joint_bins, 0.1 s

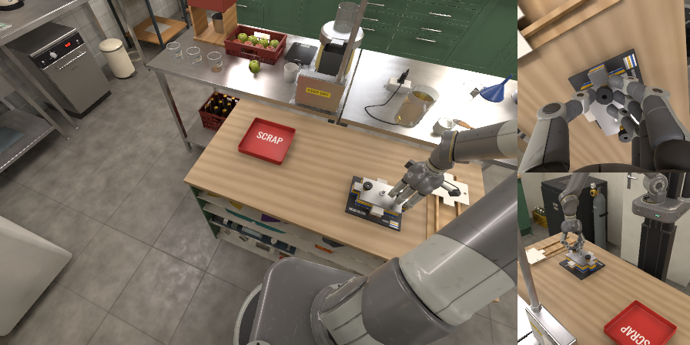R joints 42 40 20 106 -33 44 -166, 539 -239 967, 0 0 -100, -82 57 0, 27, tips 0 -25 176, 30 17 177, 0 26 179, -30 17 177. Torso joints 873. Base. Camera 8 175 1730, 53 14 -83, 26 -97 0

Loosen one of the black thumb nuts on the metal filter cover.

129 128 130 128 126 128 132 48 128 126 129 128 128 128 128 130 128 128 128 128 128 128 128 128
